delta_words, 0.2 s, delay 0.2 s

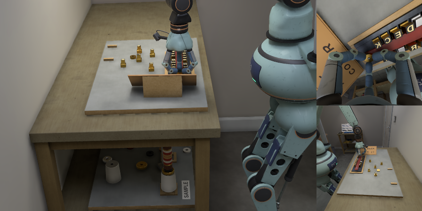R 46 673 1439, -1 100 0, 88 1 48, 18, tips 0 -17 132, 15 8 133, -15 8 133. Base. Camera 722, -2 49 87, 100 4 0

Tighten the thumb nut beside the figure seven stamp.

R right 0 tipaway 0 open 7t500496500i503502500m497502500 B500500500
